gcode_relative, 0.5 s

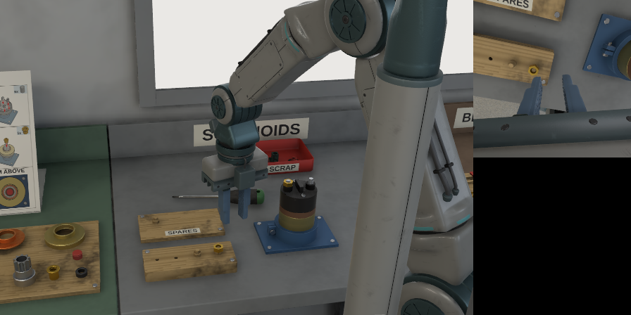R 418 253 100, 0 0 -100, 43 -90 0, 27. Base. Camera -546 326 730, 88 -7 -47, -6 -100 3

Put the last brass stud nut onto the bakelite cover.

G91 G1 X-12.6 Y22.2 Z-26.2 A0.5 B0.2 C28.2 S26.9
